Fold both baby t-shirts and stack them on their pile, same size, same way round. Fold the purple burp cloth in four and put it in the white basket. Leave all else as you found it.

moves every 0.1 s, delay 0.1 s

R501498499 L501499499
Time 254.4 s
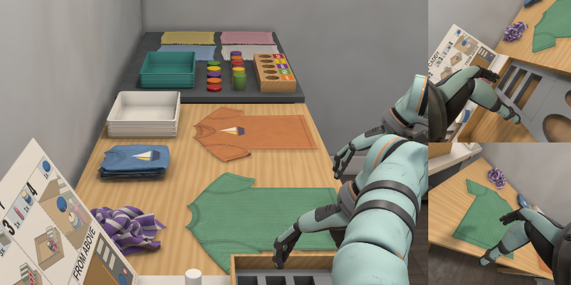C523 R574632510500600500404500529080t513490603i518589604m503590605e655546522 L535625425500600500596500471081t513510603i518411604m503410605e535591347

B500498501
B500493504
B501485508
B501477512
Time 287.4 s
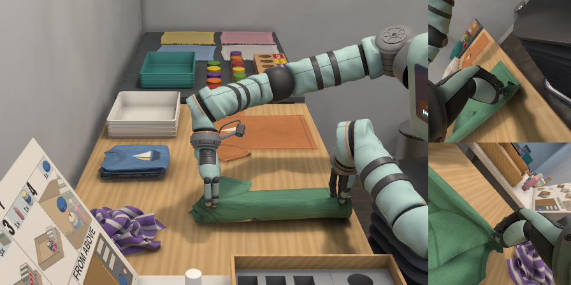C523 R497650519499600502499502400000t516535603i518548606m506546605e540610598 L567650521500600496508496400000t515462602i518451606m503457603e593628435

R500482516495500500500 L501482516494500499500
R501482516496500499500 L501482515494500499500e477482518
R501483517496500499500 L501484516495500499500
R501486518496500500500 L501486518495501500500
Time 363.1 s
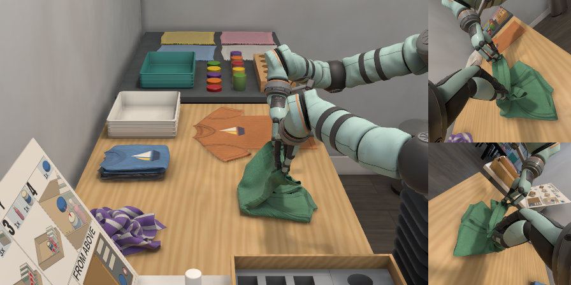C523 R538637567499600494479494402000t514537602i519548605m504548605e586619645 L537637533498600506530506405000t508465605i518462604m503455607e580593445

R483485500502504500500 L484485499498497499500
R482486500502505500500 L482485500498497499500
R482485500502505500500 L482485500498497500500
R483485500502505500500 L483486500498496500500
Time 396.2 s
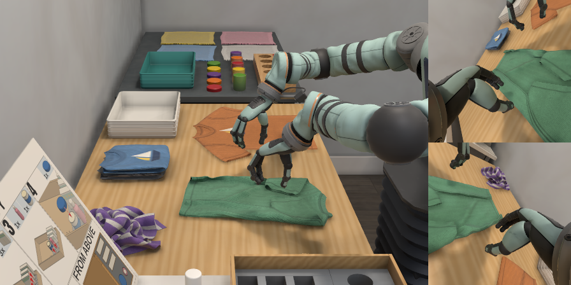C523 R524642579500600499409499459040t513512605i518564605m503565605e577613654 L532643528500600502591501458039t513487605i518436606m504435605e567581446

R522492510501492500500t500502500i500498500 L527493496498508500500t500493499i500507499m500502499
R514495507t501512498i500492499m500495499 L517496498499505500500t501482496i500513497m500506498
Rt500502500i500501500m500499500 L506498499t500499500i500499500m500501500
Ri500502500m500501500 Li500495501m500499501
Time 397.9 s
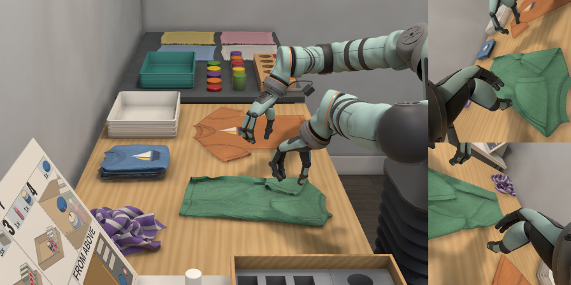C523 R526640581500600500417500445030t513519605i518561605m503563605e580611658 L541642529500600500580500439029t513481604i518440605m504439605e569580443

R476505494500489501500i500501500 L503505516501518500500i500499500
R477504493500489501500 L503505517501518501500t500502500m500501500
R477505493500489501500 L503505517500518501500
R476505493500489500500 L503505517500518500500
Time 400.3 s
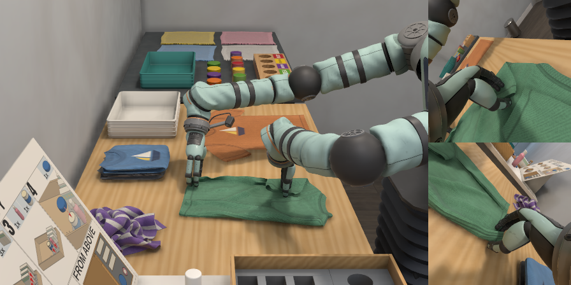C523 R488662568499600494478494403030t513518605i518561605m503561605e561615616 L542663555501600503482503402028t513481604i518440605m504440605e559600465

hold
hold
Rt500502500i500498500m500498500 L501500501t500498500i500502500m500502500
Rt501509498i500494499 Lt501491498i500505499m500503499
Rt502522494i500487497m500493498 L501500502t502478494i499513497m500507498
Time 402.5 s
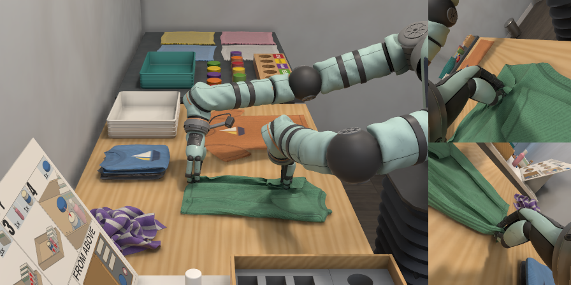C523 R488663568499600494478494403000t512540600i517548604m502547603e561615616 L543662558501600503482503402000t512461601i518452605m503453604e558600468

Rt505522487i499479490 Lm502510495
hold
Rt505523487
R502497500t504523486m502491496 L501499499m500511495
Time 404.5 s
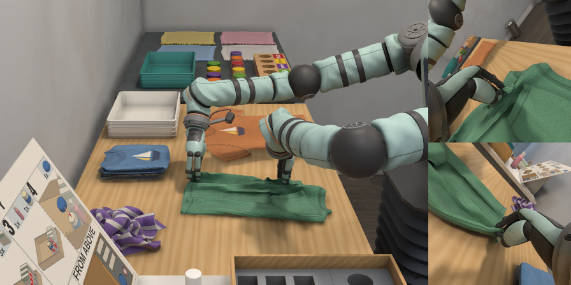C523 R488659566499600495478494403000t513540601i519547605m503546604e560614616 L541658555501600503482503402000t511461602i518452605m501454604e558596464

L503507506
L504507506
L504506506
L503506506
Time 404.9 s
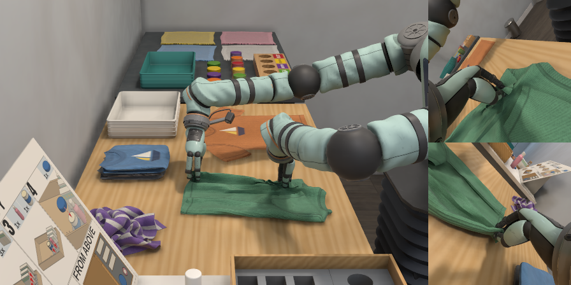C523 R488659566499600495478494403000t513540601i519547605m503546604e560614616 L542661558501600503482503402000t511461602i518452605m501454604e558599467

L502504502t505481490i499518491m503508496
L501501497t503497499i500507497m503502499
L501501496t502511503i500496500m502494501
L500501496t502510503i500499500m502497501
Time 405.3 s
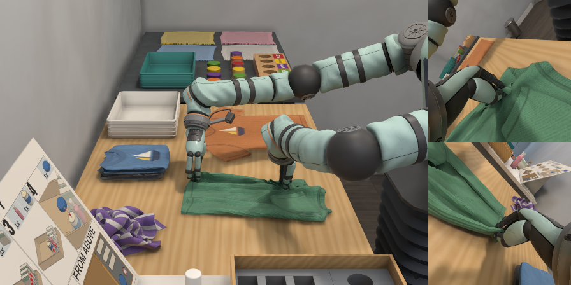C523 R488659566499600494478494403000t513540601i519547605m503546604e560614616 L543662558500600503482503402000t512461602i518452605m502453605e558600468

L500501495t501517502i500493500m501491500
L500501495t501513502i500496500m501495501
L501501496t500518501i500490500m501489500
L501500496i500494500m501493501
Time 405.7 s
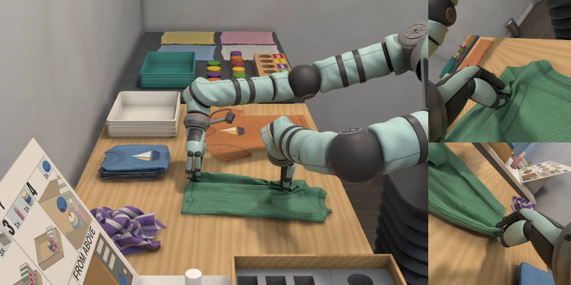C523 R488659566499600494478494403000t513540601i519547605m503546604e560614616 L542663557501600503482503402014t513474604i518447605m504447605e558600467

L501500496t500516500i500489500m501488500
L500500497t500511500
L500500497t500511499i499489500m500489500
L501500497
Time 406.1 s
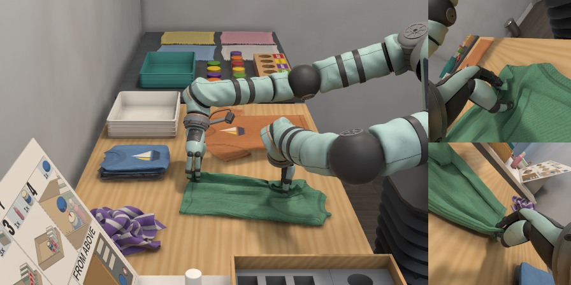C523 R488659566499600495478494403000t513540601i519547605m503546604e560614616 L542663555501600503482503402037t513487604i518438605m505437604e558600465

L501500497t500502500i500496500m499495500
L501500498498500500500t500487500i500508500m499504500
L501499500493500501500t502474496i500518498m499510499
L501498502489500502500t503464488i500525494m500514497
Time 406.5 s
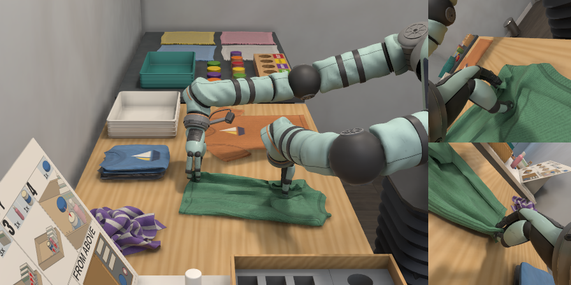C523 R488659566499600495478494403000t513540601i519547605m503546604e560614616 L542663555500600501482501402036t513483604i517436605m504434604e558600465

L501498501491500502500t503473489m500512497
Lt501489496i500509497m500507499
Lt500500502i500503500m500502502
Lt499504503i499502501m500500502
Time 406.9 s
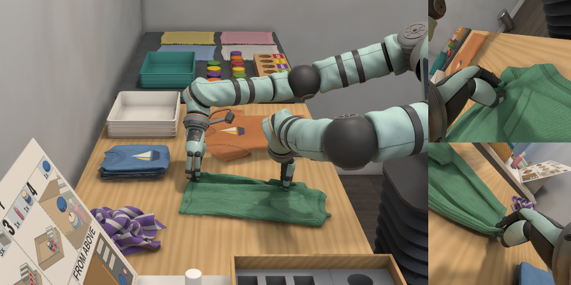C523 R488659566499600494478494403000t513540601i519547605m503546604e560614616 L542662555498600491482491402003t514463599i518449603m504446603e556595470

Lt499505503i500501501
Lt499504502m500501500
Lt499504502m500501501
Li500499501
Lt500503501
hold
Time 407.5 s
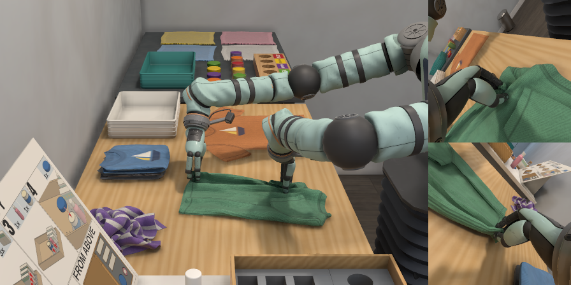C523 R488659566499600494478494403000t513540601i519547605m503546604e560614616 L542662555498600491482491402009t513470603i518450605m504446605e556595470

Lm500501500
hold
L501498500t500501500
L501496500
L501496500i500499500
Li500499500
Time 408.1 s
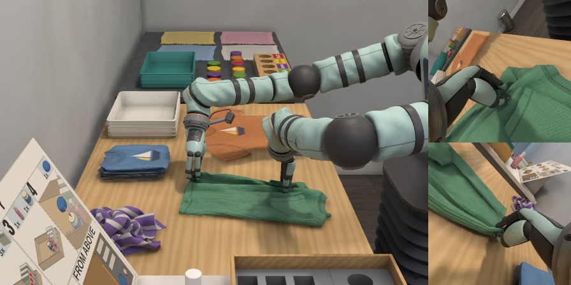C523 R488659566499600494478494403000t513540601i519547605m503546604e560614616 L542662555498600491482491402011t513472604i518449605m504447605e556594470

Lt500501500
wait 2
L501495500i500499500m500499500
L501491500t500505501i500495501m500495501
L502489499t500512501i500489501m500490501
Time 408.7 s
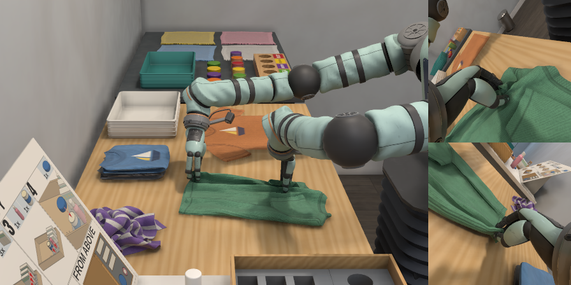C523 R488659566499600494478494403000t513540601i519547605m503546604e560614616 L542660555498600491482491402013t513473604i518448605m504447605e556594470

L502489499t500515501i500486500m500488500
L501489500
L501490500
L501491500m500498500
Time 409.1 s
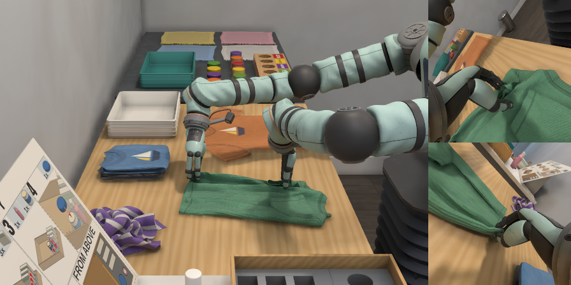C523 R488659566499600494478494403000t513540601i519547605m503546604e560614616 L542656555498600491482491402039t513487605i518435605m504435605e556591469

L501492500
L501493500
L501495500
hold
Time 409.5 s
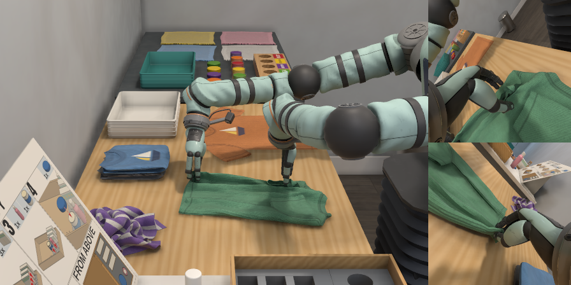C523 R488659566499600494478494403000t513540601i519547605m503546604e560614616 L542653555498600491482491402042t513488605i518433605m503434605e556589469

hold
hold
L503501502498498501500t500495500i500505500m500505500
L504503504496497501500t500490499m500503500
L504504504496497501500t500497500i500502500m500502500
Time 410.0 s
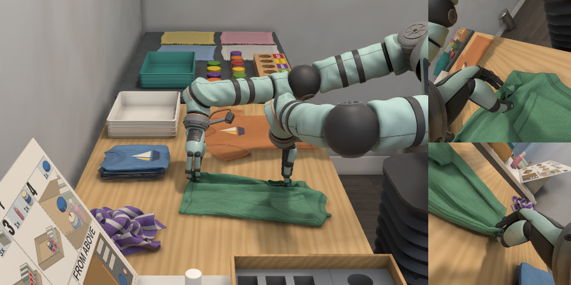C523 R488659566499600495478494403000t513540601i519547605m503546604e560614616 L543654555498599489484489402038t513486605i518436605m504436605e556589469

L504505504496497501500t500495499i500503500m500502500
L504505503496497500500t500501500i500501500
L503505502496497500500
L503505502497497501500e498497510
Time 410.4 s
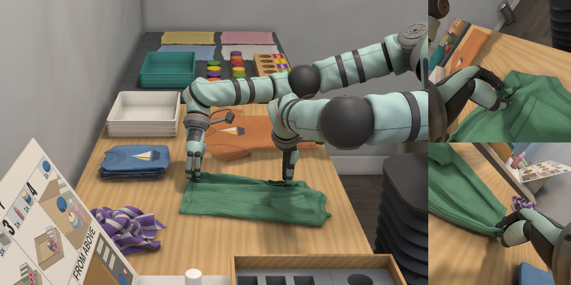C523 R488659566499600494478494403000t513540601i519547605m503546604e560614616 L544657557498599483488483402031t513481604i518439605m504438605e555587473

L502505501497498501500
hold
L502500500
hold
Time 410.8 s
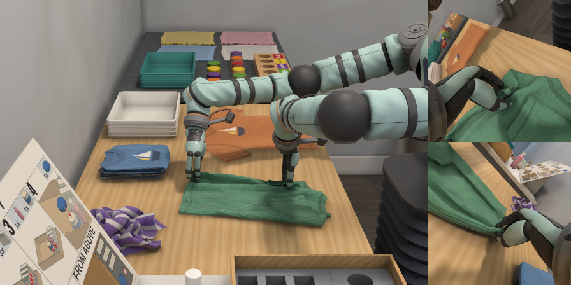C523 R488659566499600494478494403000t513540601i519547605m503546604e560614616 L544659557498598480491479403031t513482604i518439605m504439605e555586476

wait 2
Lt500498500i500501500m500501500
Lt501489498i500507499m500504499
Lt500497500i500502500m500501500
Lt501488497i500508498m500505499
Lt499502501i500500501m500501501
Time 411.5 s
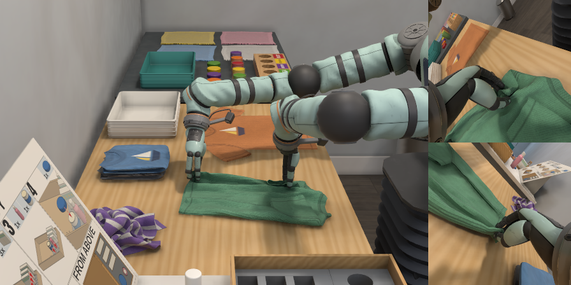C523 R488659566499600494478494403000t513540601i519547605m503546604e560614616 L544659557498598480491479403022t513476604i518443605m504441605e555586476

Lt500497500i500502500m500501500
Lt501489497i500508498m500504499
Lt500503501i500500501m500501500
Lt499504501i500498501m500499500
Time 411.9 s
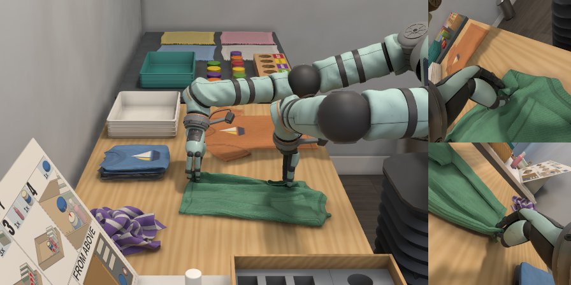C523 R488659566499600494478494403000t513540601i519547605m503546604e560614616 L544659557498598480491479403015t513472603i518446604m504443605e555586476

L501499500t500496499i500502499m500502499
Lt502482494i499512496m500507498
Lt502479492i499514495m500508498
Lt499505503i500499502m500501502
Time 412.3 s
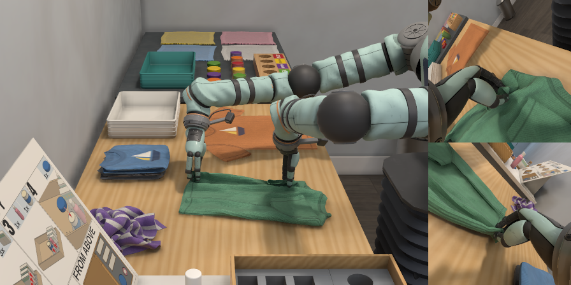C523 R488659566499600494478494403000t513540601i519547605m503546604e560614616 L544659557498598480491479403006t514467602i517451603m504446604e555586476

Lt500503501i500499501m500498501
Lt501490496i500508497m500502499
Lt503479490i500514494m500507497
Lm500507498
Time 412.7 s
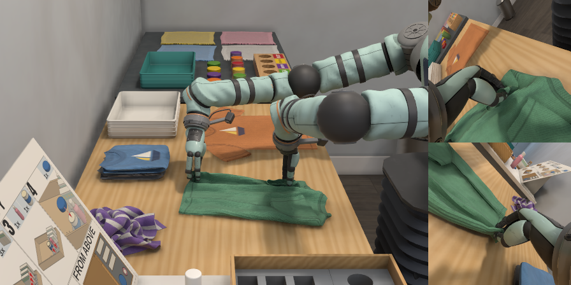C523 R488659566499600494478494403000t513540601i519547605m503546604e560614616 L544659557498598480491479403001t513465602i517452604m504450603e555586476

Lt503475486i499517491m500507497
Li498518491m500506497
Lt504476486i498519491m501507497
L501498501
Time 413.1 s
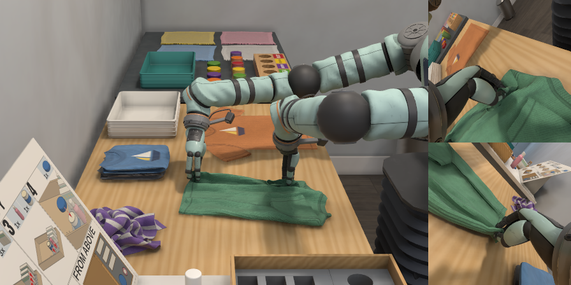C523 R488659566499600494478494403000t513540601i519547605m503546604e560614616 L544659557498598480491479403000t512462601i517452604m503453603e555586476

Lt505475485i500521490m501508497
hold
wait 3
L501496501
L500493502
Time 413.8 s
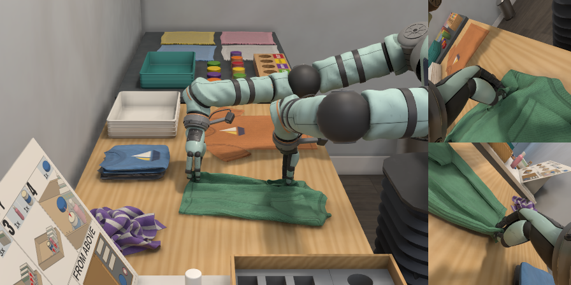C523 R488659566499600494478494403000t513540601i519547605m503546604e560614616 L544659558498598480491479403000t512462602i517452605m504453603e554586477

L500492503
L500492504
L500491504
L500491505
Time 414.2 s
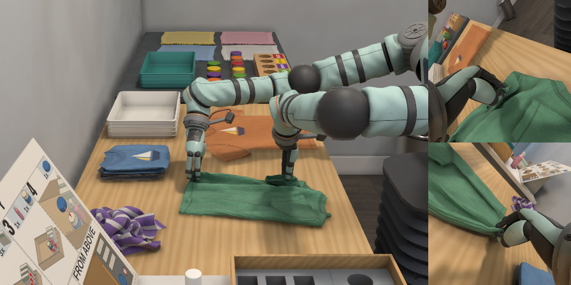C523 R488659566499600494478494403000t513540601i519547605m503546604e560614616 L544656559498598480490479403000t512462602i517452605m504453603e554585478

L500491506
L500491506
L500491506
L500491505
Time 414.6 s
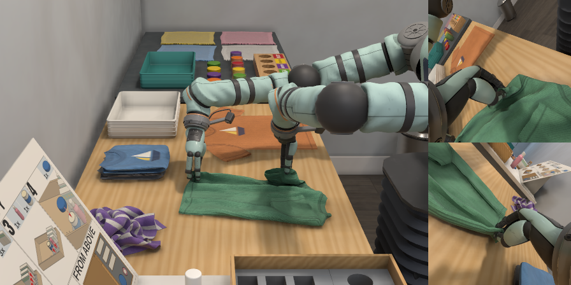C523 R488659566499600494478494403000t513540601i519547605m503546604e560614616 L543653561498598480491479403000t512462602i517452605m504453603e554583480

L500494503
hold
hold
hold
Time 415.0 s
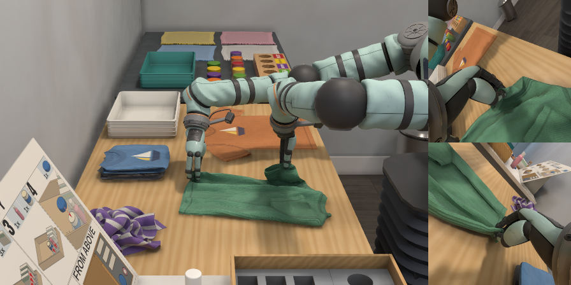C523 R488659566499600494478494403000t513540601i519547605m503546604e560614616 L543651563498598480491479403000t512462602i517452605m504453603e554582481

R502497503499500501500 L500498507499499500500
R503497506497500501500 L499497515498498500500
R503497507496500501500 L500496519497498500500
R502497507496500501500 L500496520
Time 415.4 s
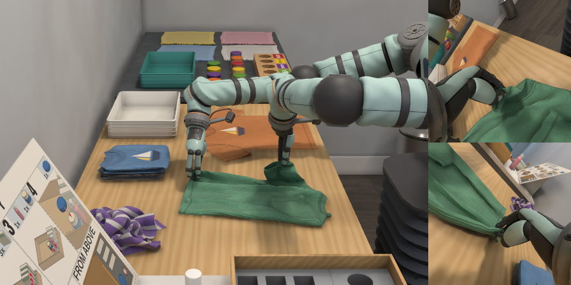C523 R489659568498600492478491403000t513540601i519546605m503546604e561615618 L542650567498597477492477403000t512462602i517452605m504453603e554582485

R502496506496500501500 L500496519498499501500
R502497506497500500500 L500497517498499501500
R502498506497500500500 L500500515498499501500
R502499505497500501500 L500502514498499501500
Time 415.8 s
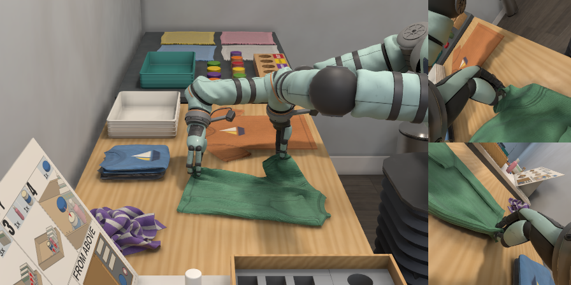C523 R489658571497599486478486403000t513540601i519546605m503546604e562616621 L542650575498596474494474404000t512462602i517452605m504453603e554581495

R502499504496500501500 L500503513497499500500
R503499504496500501500 L499504512497499500500
R503500505497500501500 L500504512498499501500
R502499505497500501500 L500503512498500501500
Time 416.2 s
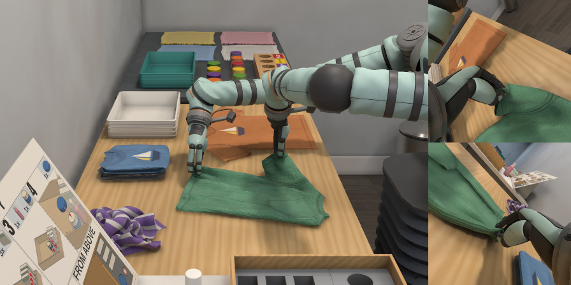C523 R489659573496598481479480404000t513540601i519546605m503546604e563618623 L541652581499595469495469405000t512462602i517452605m504453603e555582503

R502499504497500501500 L500503512497500500500
R502500504497500501500 L500504512497499500500
R502500504497500500500 L501505511498499501500
R502500504497500500500 L502506510499499501500
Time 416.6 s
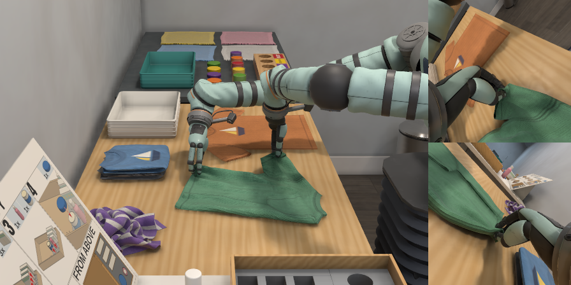C523 R489659575495597476479476405000t513540601i519546604m503546604e564620625 L541654587499594465496465406000t512462602i517452605m504453603e557585512

R502501503497500501500 L502507509499499501500
R502501504497500501500 L501507509499498500500
R503501504497500501500 L500506509499498500500
R503501504498500501500 L501506509499499501500e507506516
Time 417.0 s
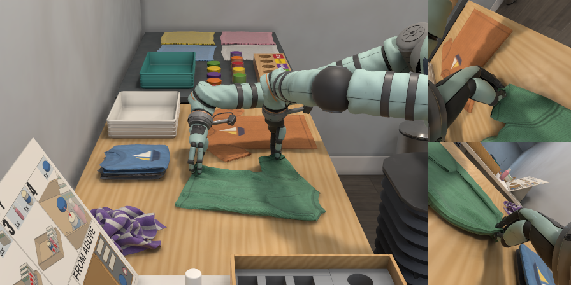C523 R489660577494596471479471407000t513540601i519546604m503546604e565621625 L541658591500593463498463407000t512462602i517452605m504453603e559588518

L502503505
R502498500499500500500
hold
hold
